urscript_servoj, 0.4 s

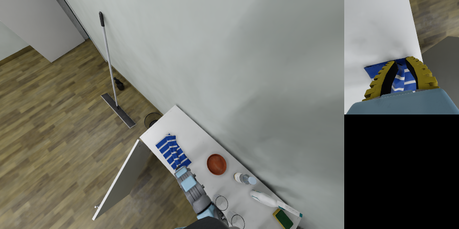R joints 18 -15 22 33 29 -26 -7, 181 -52 841, 0 0 -100, -27 96 0, 22. Torso joints 521. Base. Head -25 69. Camera 271 -24 1845, 33 -15 -93, -42 -91 0
servoj([0.3212, -0.2636, 0.3772, 0.5747, 0.5087, -0.4619, -0.1162])
rq_move(195)
set_torso([0.521])
set_base([0.000, 0.000, 0.0000])
set_head([-0.4334, 1.2000])

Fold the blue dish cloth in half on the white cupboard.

servoj([0.4655, -0.2675, 0.4344, 0.6120, 0.5607, -0.4871, -0.1116])
rq_move(193)
set_base([0.000, 0.000, -0.0001])
